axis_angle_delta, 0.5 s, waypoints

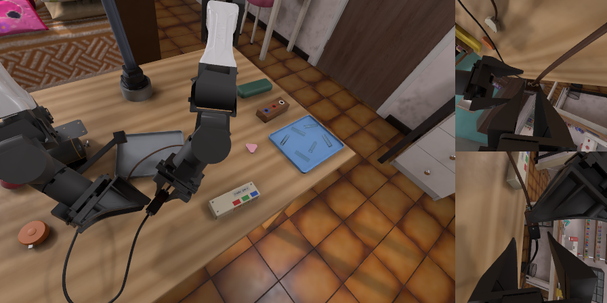R 432 -183 108, 80 44 -42, 35 23 91, 54. L 442 -138 107, 9 -76 -65, 83 42 -38, 21. Camera 649 -205 559, -39 45 -80, 62 77 13

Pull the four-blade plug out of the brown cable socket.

right position: 1.5 1.0 -1.5; rotation: 0.34 -0.19 -0.92 2.0
left position: 0.0 0.0 0.0; rotation: 0.22 -0.85 -0.47 0.1; gripper: 1.1
